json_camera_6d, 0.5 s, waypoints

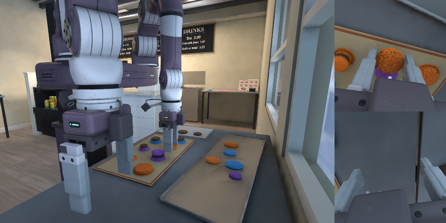R -99 114 286, 1 98 18, -36 17 -92, 94. L 13 116 605, 1 98 18, -36 17 -92, 44. Base. Camera 285, 0 -98 -18
{"right": {"position": [-0.099, 0.114, 0.286], "rotation": [0.932, 0.053, -0.360, -0.363, 0.169, -0.916], "gripper": 0.094}, "left": {"position": [0.013, 0.116, 0.605], "rotation": [0.932, 0.059, -0.358, -0.363, 0.170, -0.916], "gripper": 0.044}, "base": [0.000, 0.000, 0.000]}

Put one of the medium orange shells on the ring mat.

{"right": {"position": [-0.099, 0.114, 0.286], "rotation": [0.932, 0.053, -0.360, -0.363, 0.169, -0.916], "gripper": 0.094}, "left": {"position": [-0.058, 0.120, 0.589], "rotation": [0.932, 0.060, -0.359, -0.364, 0.171, -0.916], "gripper": 0.043}, "base": [0.000, 0.000, 0.000]}
